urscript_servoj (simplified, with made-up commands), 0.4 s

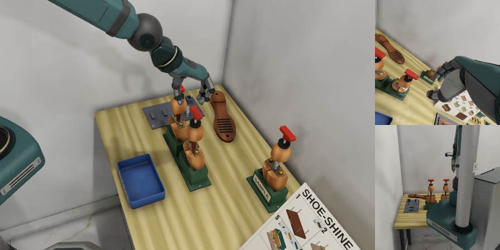R joints 47 9 119 15 0, 415 -360 1159, -1 0 -100, 68 -73 0, 37, tips 15 21 124, 21 73 125, 4 74 125. Torso joints 743. Base. Camera -171 -634 1687, 65 31 -69, 46 -89 4
servoj([0.8263, 0.1515, 2.0780, 0.2692, -0.0047])
rq_move(156)
set_thumb([0.015, 0.021, 0.124])
set_index([0.021, 0.073, 0.125])
set_middle([0.004, 0.074, 0.125])
set_torso([0.743])
set_base([0.000, 0.000, 0.0000])

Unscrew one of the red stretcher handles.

servoj([0.8227, 0.1562, 2.0733, 0.2706, -0.0020])
set_base([0.013, 0.000, 0.0061])
